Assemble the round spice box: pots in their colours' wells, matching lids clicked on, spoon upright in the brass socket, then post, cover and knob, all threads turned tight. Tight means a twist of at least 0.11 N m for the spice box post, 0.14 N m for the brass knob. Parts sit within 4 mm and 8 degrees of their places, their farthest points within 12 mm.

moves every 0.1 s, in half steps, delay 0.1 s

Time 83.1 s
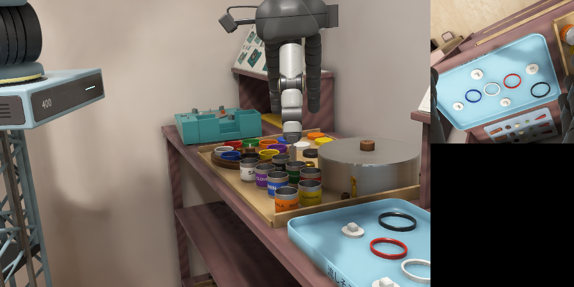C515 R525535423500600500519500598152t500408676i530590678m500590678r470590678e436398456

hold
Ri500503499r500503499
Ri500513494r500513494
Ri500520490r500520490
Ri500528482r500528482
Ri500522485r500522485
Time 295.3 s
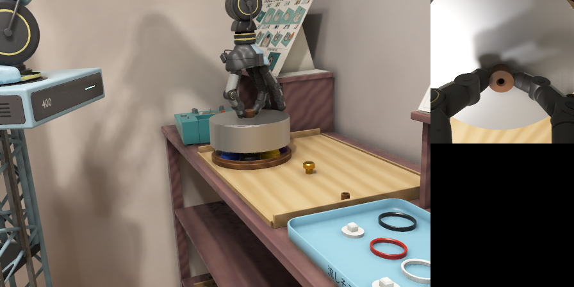C515 R517562572500600500582500558025t500474675i530594676m500522677r470596676e448401551

hold
hold
R498508499
R498520499
R498526499
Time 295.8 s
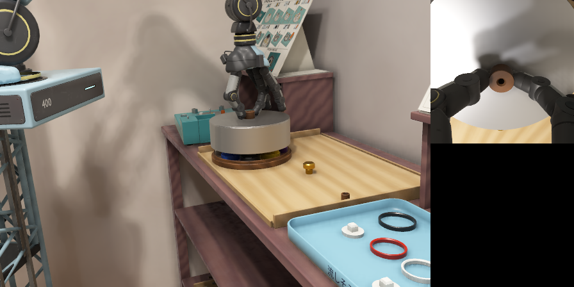C515 R517563572500600500582499558025t500474675i530594676m500522677r470596676e449401551

R500524500
R501516498
R501510498
hold
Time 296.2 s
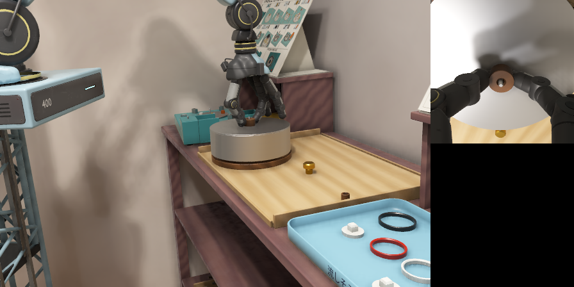C515 R517568572500600500582500558025t500474675i530594676m500522677r470596676e452404552

hold
hold
R500502500t500509497m500486495
Rt500499500m500499500
R500502500m500501500
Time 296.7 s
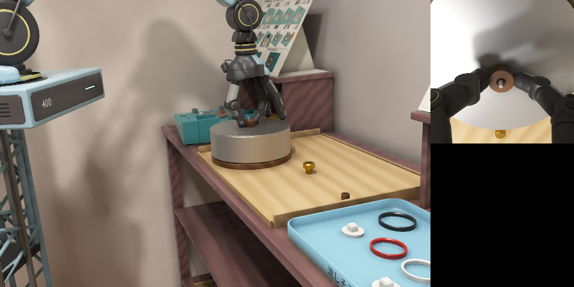C515 R517568572500600500582499558026t500473675i530594676m500522677r470596676e452405552

hold
Rt500500499m500501500
Rt500499500
Rt500496500m500504500
Rt500495500
Rt500497500
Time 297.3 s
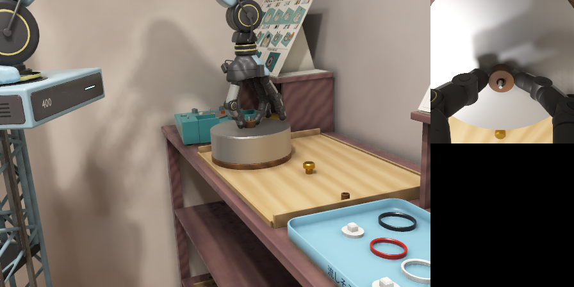C515 R517569572500600500582499558031t500471675i530594676m500525678r470596676e453405552

R501490498i500515492m500503500r500514492
R502478497500498500500i500520489r500520488
R513470480500492500500i500522486m500502500r500522486
R527470460500484500500t500499500i500517488m500502500r500515489e500488474
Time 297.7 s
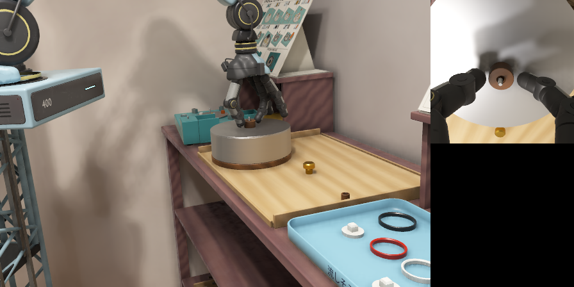C515 R517567571500600500581499558038t500468675i530605671m500529678r470606671e452404552

R547478437500476500500i500512491r500510492
R558486423500470500500r500506495
R564496413500466500500i500503497r500504496
R567504412500466500500i500501499
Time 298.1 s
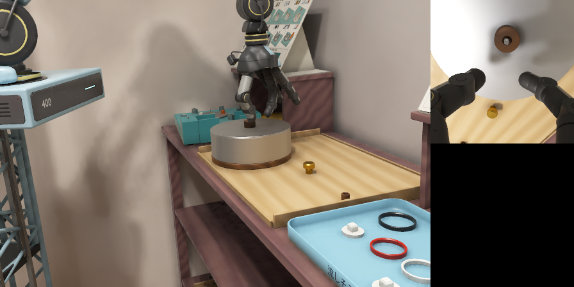C515 R525562560501600500571499570041t500467675i530624658m500531678r470623659e454403544

R564516413500466500500i500501499
R564524417500466500500r500505496
R561536418500468500500i500504496r500505496
R557546425501470498500i500503497
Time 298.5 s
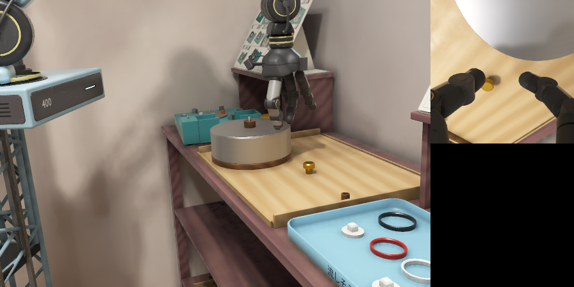C515 R539565543500600500552500586041t500467675i530622659m500531678r470620661e465407531

R545560441501476498500
R533568455499482497500
R518560476498490499500
R507542488
